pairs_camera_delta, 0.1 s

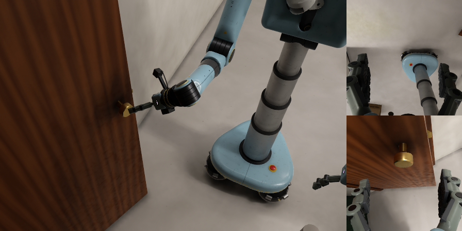R -110 -36 1142, -67 14 73, 67 -33 67, 104. L 457 224 873, 0 61 79, -90 -34 26, 104. Camera 1934, 0 -61 -79

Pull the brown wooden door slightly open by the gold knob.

done
